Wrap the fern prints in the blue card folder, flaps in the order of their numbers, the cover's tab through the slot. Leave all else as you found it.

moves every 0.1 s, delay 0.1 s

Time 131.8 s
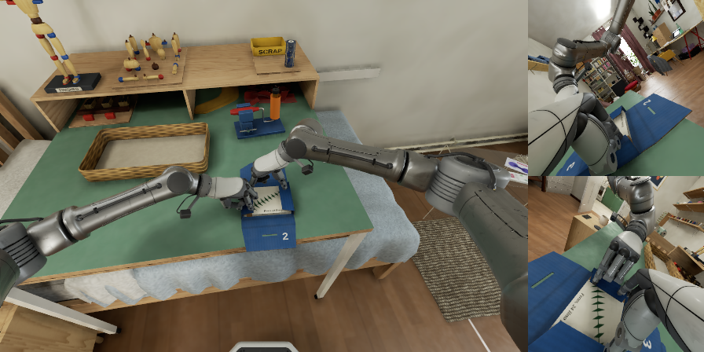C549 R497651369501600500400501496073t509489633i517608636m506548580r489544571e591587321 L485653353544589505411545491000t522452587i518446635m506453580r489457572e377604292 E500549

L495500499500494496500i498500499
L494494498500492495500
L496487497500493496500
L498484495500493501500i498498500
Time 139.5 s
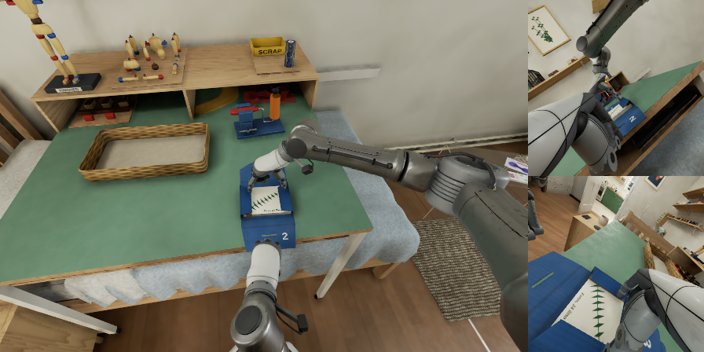C549 R497651369501600500400501496066t509493633i516603636m506548580r489544571e590587321 L501655316504587549493550413000t522452587i519448634m506453580r489457572e426646223 E500549

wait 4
Ri501502499 L499506500508500499500
L498513500516500499500
L499515500518500499500e480498507
L499513502515500498500
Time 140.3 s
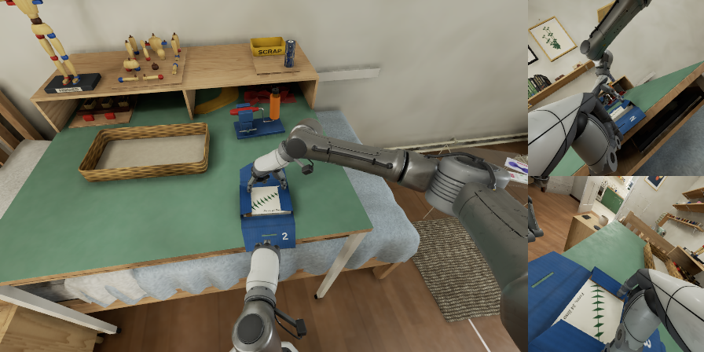C549 R497651369501600500400501496067t509493633i517604636m506548580r489544571e590587321 L500657317504580559494559420000t522452587i519448634m506453580r489457572e422645222 E500549

Ri500500501 L499508504509501499500
Ri500499501 L499501506
Ri500498501 L499492504
L500485502i499496501
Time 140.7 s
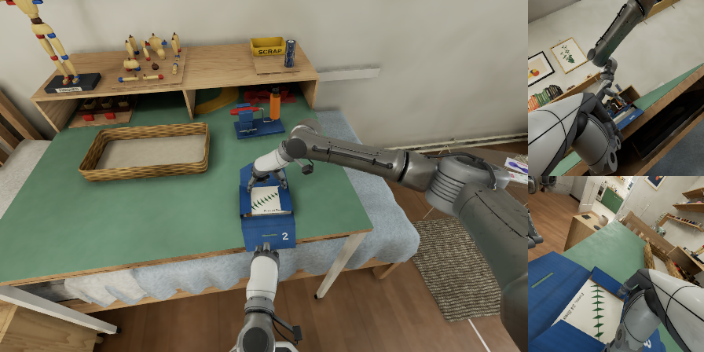C549 R497651369501600500400501496067t509493633i517605636m506548580r489544571e591587321 L501660319506571570494571429000t522452587i519449634m506453580r489457572e418645227 E500549

Ri500499500 L500477504i499496502
L499471508i499495502
Ri500501499 L497470512502500499500
L494472515504500499500i500498501
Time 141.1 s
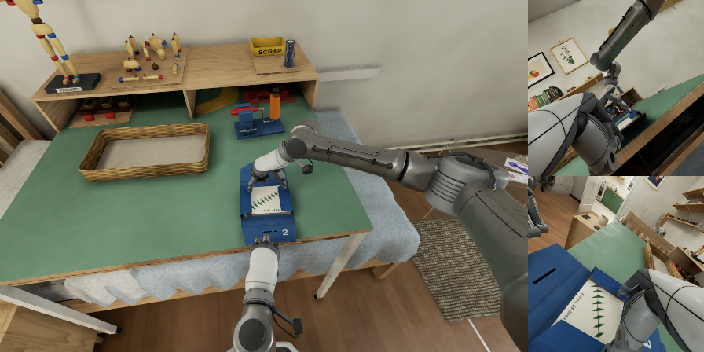C549 R497651370500600500400500496066t509493633i517603637m506548580r489544571e590587321 L500651322506571570494570429000t522452587i519449634m506453580r489457572e420645227 E500549

L490475519501499500500e500501516
L488477522498499500500
L486480526498500500500
Ri500499500 L484483528
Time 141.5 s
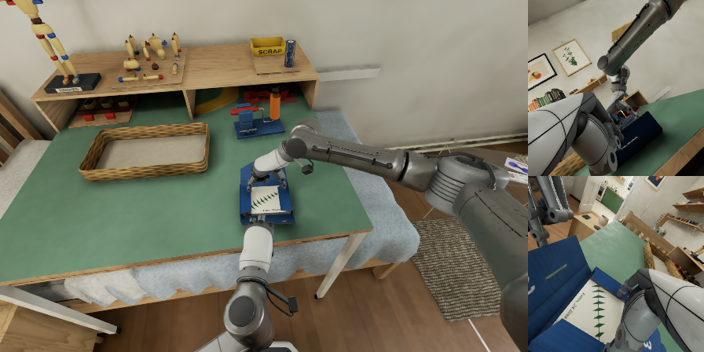C549 R497651369500600500400500496066t509493633i516604636m506548580r489544571e590587321 L497640330506570571495571430000t522452587i519449634m506453580r489457572e420646232 E500549

Ri501499501 L483488530
Ri501498501 L483493530i499498500e490498525
Ri501498501 L483499525
L485505518
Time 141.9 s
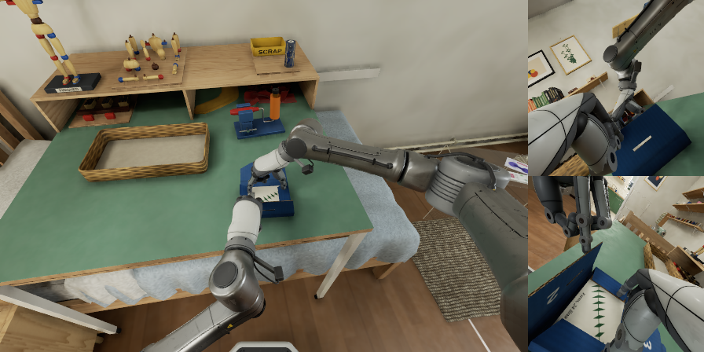C549 R497651369500600500400500496066t509493633i517603636m506548580r489544571e590587321 L489635343506571570494570429000t522452587i519449634m506453580r489457572e417645242 E500549

Ri500498500 L487509514500503500500
Ri500499500 L488512512500505500500
L490516508500506500500
Ri500501500 L493520504498507501500
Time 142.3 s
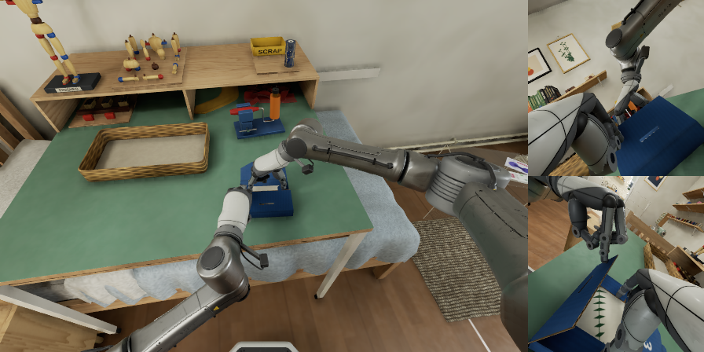C549 R497650369500600500400500496065t509493633i517601637m506548580r489544571e591587321 L484638350509571570491570429000t522453587i519451634m506453580r489457572e410643245 E500549

L495520502497508501500i499495501e479492506
L497519501496508501500e479491508
L498516501497507501500i499495501
Ri500501500 L499512501499506500500
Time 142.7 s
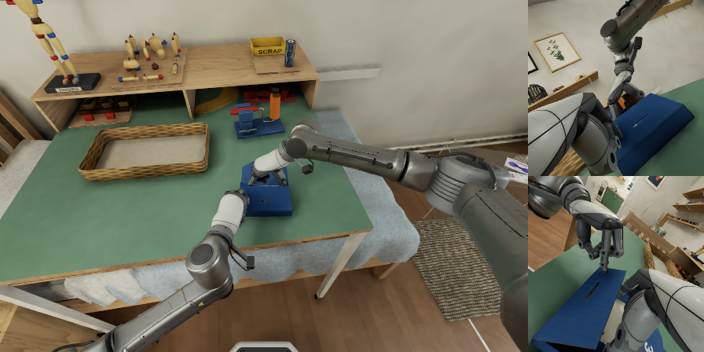C549 R497650369500600500400500496065t509493633i517601637m506548580r489544571e591587321 L482646351516574566482568428000t522453587i518447635m506453580r489457572e401640247 E500549

L500509502
Ri501501500 L500508502
Ri502502500 Li499498501
hold
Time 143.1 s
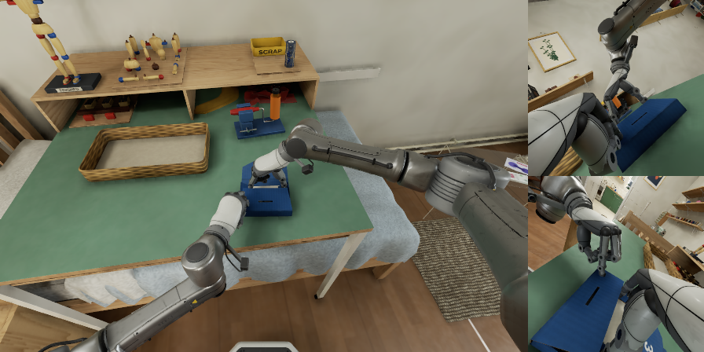C549 R497651370501600500400501497065t509493633i515602636m506548580r489544571e591587321 L482649352520574564479567429000t522452587i518446635m506453580r489457572e399639248 E500549

Li500501500
Ri503502500 L501503501i500501500
hold
Ri503503499 Li500503499
Ri503503499 Li500502499
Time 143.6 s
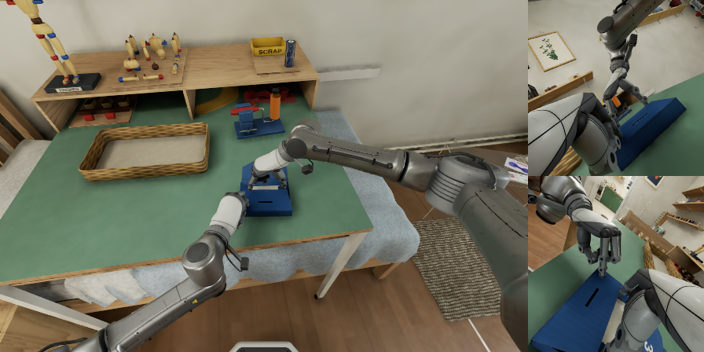C549 R497651370501600500400501497066t509494633i516604636m506548580r489544571e591587321 L482649352520574564479567429000t522452587i518445635m506453580r489457572e399639248 E500549

hold
Ri503503500 Li500503499
Ri503502500 Li500504499
Ri503501500
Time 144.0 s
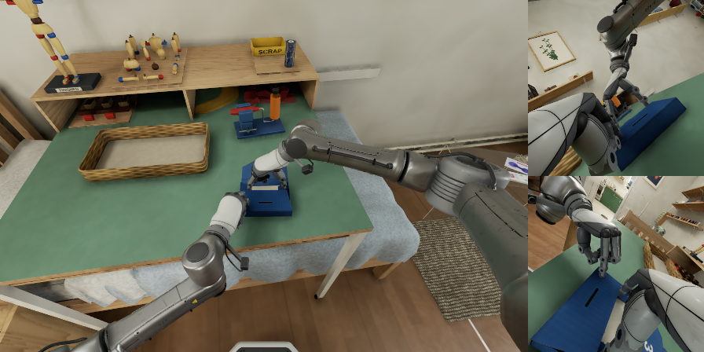C549 R497651370501600500400501497066t509494633i516605636m506548580r489544571e591587321 L482650352520574564479567429000t522452587i518446635m506453580r489457572e399639248 E500549

L500503500i500503499
Ri503500500 Li500504499
hold
Ri502499501
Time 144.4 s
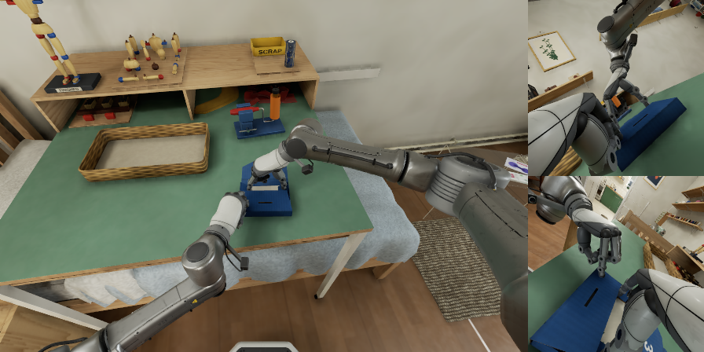C549 R497651370501600500400501497066t509494633i517605636m506548580r489544571e591587321 L482649352520574564479567429000t522452587i518448635m506453580r489457572e399639248 E500549

Ri502499501
Ri502498501 Li500503499
Li500504499
hold
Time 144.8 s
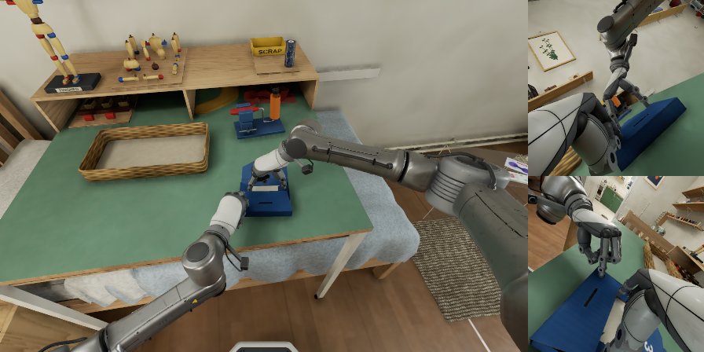C549 R497651370501600500400501497066t509493633i517604636m506548580r489544571e591587321 L482650352520574564479567429000t522452587i518448635m506453580r489457572e399639248 E500549

hold
Ri501499500
Ri501500500
hold
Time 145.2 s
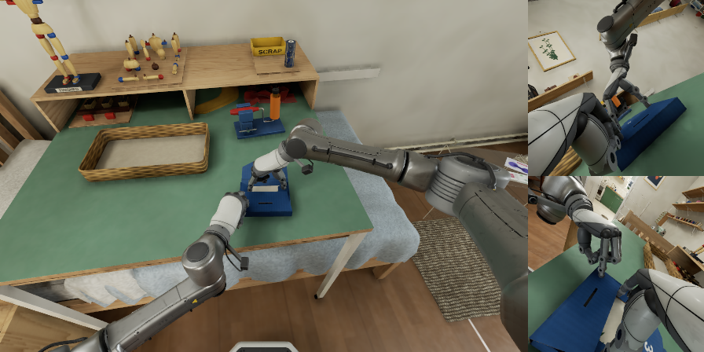C549 R497651370501600500400501497066t509493633i518603636m506548580r489544571e591587321 L482650352520574564479567429000t522452587i519449634m506453580r489457572e399639248 E500549

hold
hold
Ri500501500
hold
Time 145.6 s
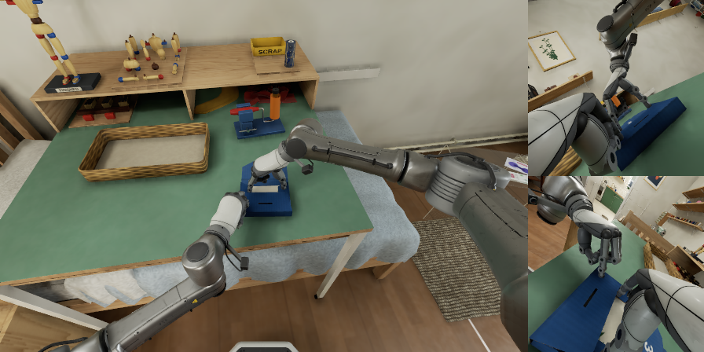C549 R497651369501600500400501496066t509493633i517603636m506548580r489544571e591587321 L482650352520574564479567429000t522452587i519449634m506453580r489457572e399639248 E500549

hold
hold
hold
Ri500501499
Ri500502499
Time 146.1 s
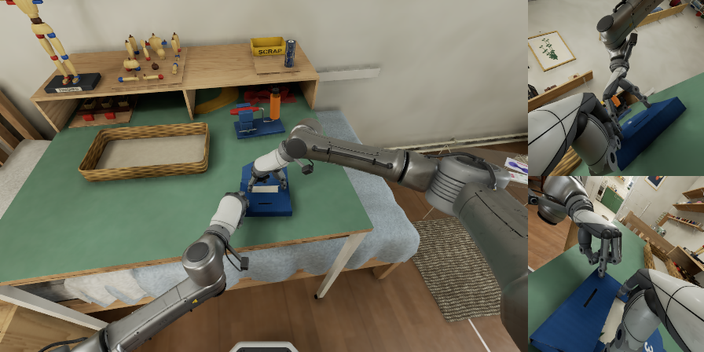C549 R497651369501600500400501496066t509493633i517603637m506548580r489544571e591587321 L482650352520574564479567429000t522452587i519449634m506453580r489457572e399639248 E500549

hold
hold
Ri500501500
Ri500500501
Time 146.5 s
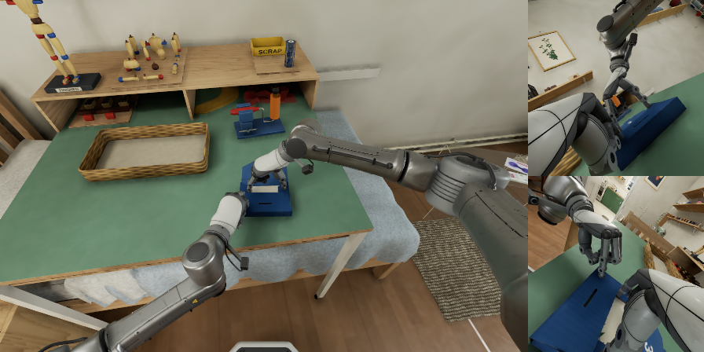C549 R497651369501600500400501496066t509493633i517604636m506548580r489544571e591587321 L482650352520574564479567429000t522452587i519449634m506453580r489457572e399639248 E500549

hold
Ri500499500
Ri500500499
Ri500502499
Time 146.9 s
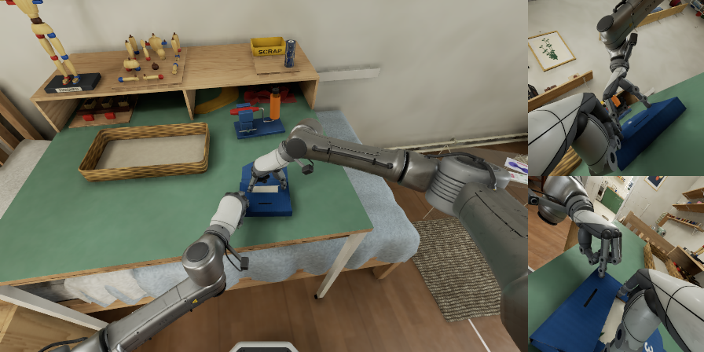C549 R497651369500600500400500496066t509493633i516604637m506548580r489544571e591587321 L482650352520574564479567429000t522452587i519449634m506453580r489457572e399639248 E500549

Li501504498
hold
hold
Ri501500500 Li500502499
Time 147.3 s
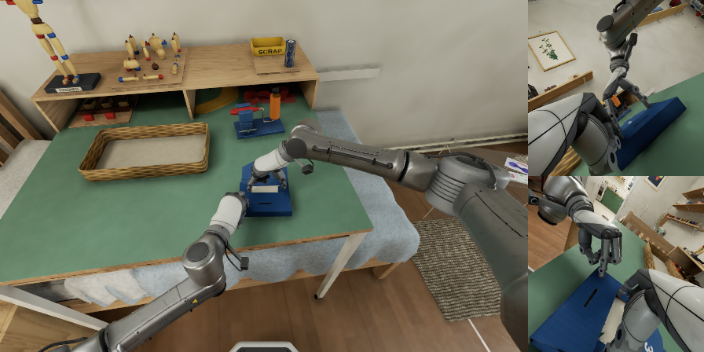C549 R497651369500600500400500496067t509493633i516605636m506548580r489544571e591587321 L482650352520574564479567429000t522452587i519449634m506453580r489457572e399639248 E500549

hold
hold
Ri500499500 Li501508497
Li500504498
